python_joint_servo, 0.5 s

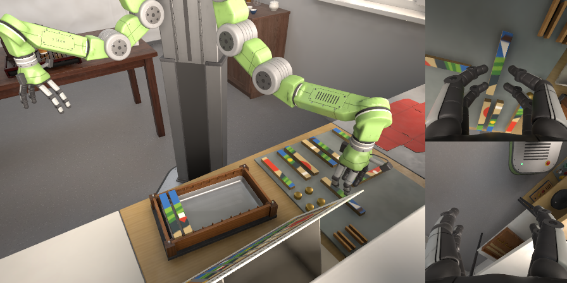R joints 35 -41 89 69 108 162 -17, 349 -385 235, 0 0 -100, 0 100 0, 126, tips 18 -74 147, 18 74 147, -18 74 147, -18 -74 147. L joints 62 14 32 48 142 115 -134, 312 635 70, 0 0 -100, 83 -56 0, 35, tips 19 29 147, 18 -22 147, -18 -22 147, -18 22 147. Torso joints 743. Base. Camera 1009 426 721, -75 -24 -61, -28 96 -3
right.servo_j([0.614, -0.712, 1.559, 1.203, 1.883, 2.823, -0.303])
right.gripper.move(0.126)
right.move_thumb(0.018, -0.074, 0.147)
right.move_index(0.018, 0.074, 0.147)
right.move_middle(-0.018, 0.074, 0.147)
right.move_ring(-0.018, -0.074, 0.147)
left.servo_j([1.083, 0.249, 0.562, 0.829, 2.471, 2.016, -2.343])
left.gripper.move(0.035)
left.move_thumb(0.019, 0.029, 0.147)
left.move_index(0.018, -0.022, 0.147)
left.move_middle(-0.018, -0.022, 0.147)
left.move_ring(-0.018, 0.022, 0.147)
torso.move(0.743)
base.move(0.000, 0.000, 0.000)

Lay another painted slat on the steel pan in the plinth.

left.servo_j([1.077, 0.268, 0.518, 0.789, 2.521, 1.916, -2.517])
left.gripper.move(0.016)
left.move_thumb(0.019, 0.019, 0.146)
left.move_index(0.018, -0.015, 0.145)
left.move_middle(-0.018, -0.015, 0.145)
left.move_ring(-0.018, 0.015, 0.145)
